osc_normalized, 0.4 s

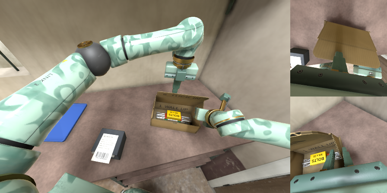R 513 -167 986, 74 4 -68, 3 -100 -3, 24. L 504 -17 1103, -1 -1 -100, 7 -100 1, 0. Base. Head 15 43. Camera 146 22 1379, 70 20 -68, 27 -96 0

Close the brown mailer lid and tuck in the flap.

[-0.123, -0.010, 0.103, -0.003, 0.014, 0.001, 0.57, 0.000, 0.000, 0.000, 0.000, 0.000, 0.000, 1.00, 0.000, 0.000, 0.000, 0.000, 0.000]
